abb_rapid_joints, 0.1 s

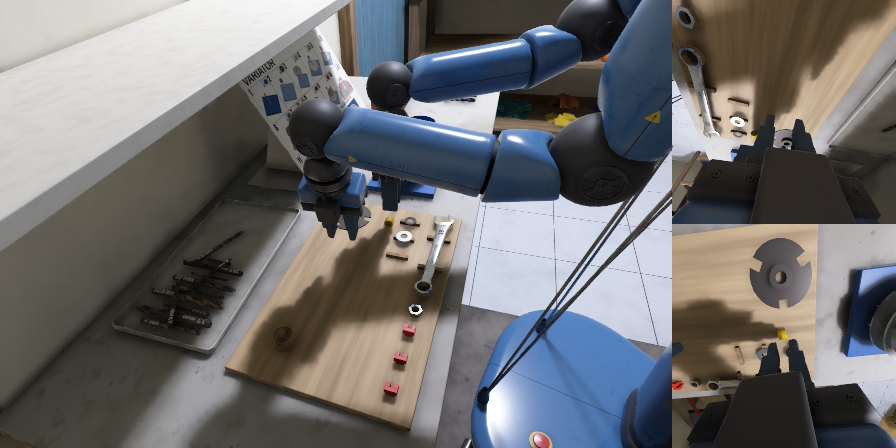R joints -40 26 63 0 -88 24, 465 112 71, 0 0 -100, 28 -96 0, 16. L joints 13 7 91 15 -97 96, 488 247 92, 8 -25 -97, 96 28 0, 27. Torso joints 710. Base. Camera 164 693 544, 47 -62 -62, -84 -54 -9
T_ROB_R: MoveAbsJ [-40.5,25.5,62.5,0.0,-88.1,23.9], vmax, fine, tool0;
T_ROB_R: g_MoveTo 16.3;
T_ROB_L: MoveAbsJ [12.6,7.0,91.3,15.1,-96.9,95.9], vmax, fine, tool0;
T_ROB_L: g_MoveTo 26.8;
Set_torso [709.6];
Set_base [0.0,0.0,0.0];

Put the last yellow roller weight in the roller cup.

T_ROB_R: MoveAbsJ [-40.4,25.3,62.9,0.1,-88.1,23.9], vmax, fine, tool0;
Set_base [-0.1,0.1,0.0];
